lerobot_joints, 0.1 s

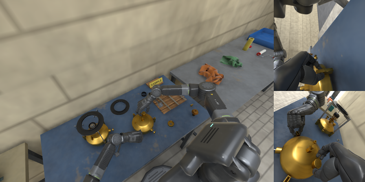R joints 79 39 -90 89 102 -51 -35, 489 -92 95, 0 0 -100, 22 98 0, 35, tips 15 22 124, 24 72 126, 7 72 125, -10 41 66, -21 39 59. L joints 45 42 -66 104 104 -51 -117, 380 19 49, 43 -57 -71, 76 65 -6, 0, tips 15 -37 125, 16 -58 125, 6 -45 63, -10 -42 56, -22 -42 51. Torso joints 361. Base. Camera 39 205 939, 59 -33 -74, -54 -84 -5
{"right_j1.pos": 79.4, "right_j2.pos": 39.4, "right_j3.pos": -90.1, "right_j4.pos": 89.2, "right_j5.pos": 102.0, "right_j6.pos": -50.5, "right_j7.pos": -35.4, "right_grip.pos": 36, "right_thumb_x.pos": 15.1, "right_thumb_y.pos": 22.2, "right_thumb_z.pos": 124.2, "right_index_x.pos": 23.8, "right_index_y.pos": 71.8, "right_index_z.pos": 125.9, "right_middle_x.pos": 6.6, "right_middle_y.pos": 71.9, "right_middle_z.pos": 125.2, "right_ring_x.pos": -10.2, "right_ring_y.pos": 40.5, "right_ring_z.pos": 65.8, "right_little_x.pos": -21.1, "right_little_y.pos": 38.7, "right_little_z.pos": 59.2, "left_j1.pos": 44.6, "left_j2.pos": 41.8, "left_j3.pos": -65.5, "left_j4.pos": 104.2, "left_j5.pos": 104.4, "left_j6.pos": -51.0, "left_j7.pos": -117.0, "left_grip.pos": 0, "left_thumb_x.pos": 15.2, "left_thumb_y.pos": -37.4, "left_thumb_z.pos": 124.7, "left_index_x.pos": 15.8, "left_index_y.pos": -58.4, "left_index_z.pos": 125.2, "left_middle_x.pos": 6.5, "left_middle_y.pos": -44.8, "left_middle_z.pos": 62.7, "left_ring_x.pos": -9.9, "left_ring_y.pos": -42.5, "left_ring_z.pos": 55.8, "left_little_x.pos": -22.0, "left_little_y.pos": -42.0, "left_little_z.pos": 50.9, "t1.pos": 360.6, "forward.pos": 0.0, "left.pos": 0.0, "turn_left.pos": 0.0}

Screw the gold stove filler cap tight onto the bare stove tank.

{"right_j1.pos": 79.4, "right_j2.pos": 39.7, "right_j3.pos": -90.1, "right_j4.pos": 89.6, "right_j5.pos": 102.0, "right_j6.pos": -50.5, "right_j7.pos": -35.3, "right_grip.pos": 25, "right_thumb_x.pos": 15.1, "right_thumb_y.pos": 27.2, "right_thumb_z.pos": 124.2, "right_index_x.pos": 23.8, "right_index_y.pos": 64.9, "right_index_z.pos": 124.9, "right_middle_x.pos": 6.6, "right_middle_y.pos": 66.9, "right_middle_z.pos": 125.2, "right_ring_x.pos": -10.2, "right_ring_y.pos": 40.5, "right_ring_z.pos": 65.7, "right_little_x.pos": -20.7, "right_little_y.pos": 38.8, "right_little_z.pos": 59.3, "left_j1.pos": 44.7, "left_j2.pos": 41.7, "left_j3.pos": -65.5, "left_j4.pos": 104.2, "left_j5.pos": 104.4, "left_j6.pos": -51.0, "left_j7.pos": -117.0, "left_grip.pos": 0, "left_thumb_x.pos": 16.2, "left_thumb_y.pos": -48.6, "left_thumb_z.pos": 121.3, "left_index_x.pos": 17.7, "left_index_y.pos": -46.6, "left_index_z.pos": 121.2, "left_middle_x.pos": 6.4, "left_middle_y.pos": -44.9, "left_middle_z.pos": 62.9, "left_ring_x.pos": -10.0, "left_ring_y.pos": -42.7, "left_ring_z.pos": 55.6, "left_little_x.pos": -21.6, "left_little_y.pos": -42.0, "left_little_z.pos": 50.8, "t1.pos": 360.7, "forward.pos": 0.0, "left.pos": -0.1, "turn_left.pos": 0.0}
